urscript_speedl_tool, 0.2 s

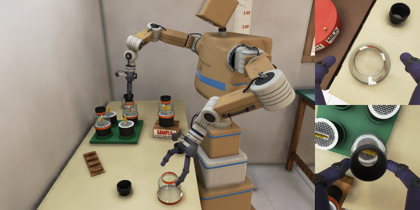R -191 451 1302, -14 99 -3, -21 0 98, 52, tips 0 -33 145, 0 35 146. L 26 555 704, -59 77 -25, -40 0 92, 105, tips 0 61 146, 0 -60 147. Base. Camera 1431, -2 37 93, 100 4 0

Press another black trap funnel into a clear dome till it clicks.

speedl(in_tool([-0.006, 0.005, 0.017, 0.00, 0.00, 0.00]), a=5) # right
rq_move(180) # right
set_thumb([0.000, 0.000, 0.000]) # right
set_index([0.000, 0.000, 0.000]) # right
speedl(in_tool([0.000, 0.000, 0.000, 0.00, 0.00, 0.00]), a=5) # left
rq_move(42) # left
set_thumb([0.000, 0.000, 0.000]) # left
set_index([0.000, 0.000, 0.000]) # left
set_base([0.000, 0.000, 0.00])
